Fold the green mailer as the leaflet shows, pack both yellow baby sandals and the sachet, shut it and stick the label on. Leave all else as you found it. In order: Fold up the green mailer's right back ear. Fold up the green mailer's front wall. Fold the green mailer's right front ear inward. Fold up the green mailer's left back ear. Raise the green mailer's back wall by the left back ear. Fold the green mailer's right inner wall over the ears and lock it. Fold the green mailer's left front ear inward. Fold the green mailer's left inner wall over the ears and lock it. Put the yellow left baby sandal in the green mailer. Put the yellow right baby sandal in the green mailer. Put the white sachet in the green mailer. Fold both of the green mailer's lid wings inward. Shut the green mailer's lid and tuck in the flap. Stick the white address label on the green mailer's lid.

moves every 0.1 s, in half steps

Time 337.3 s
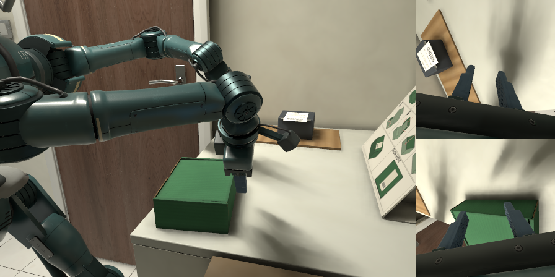C519 R514572393510585552484553417060e436526342 L526563463550582527427557461036e456511509

L582516581506472470500
L579518580506474470500
L580518582506474470500
L580518582506474470500e513520481
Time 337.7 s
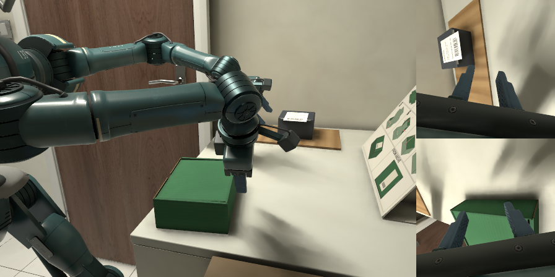C519 R514572393510585552484553417060e436526342 L544566480559570541450571451036e457515508

L579520580506474470500e518522470
L579518578506474470500
L572518573505474473500
L546510548503484483500
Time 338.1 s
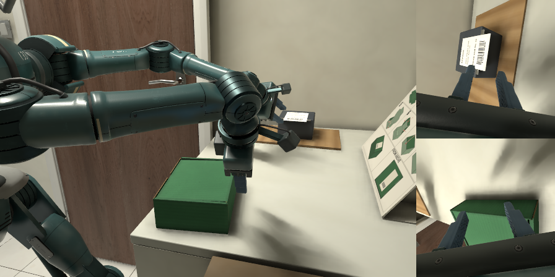C519 R514572393510585552484553417060e436526342 L560570497562555556475581447036e461521500

hold
hold
hold
hold
hold
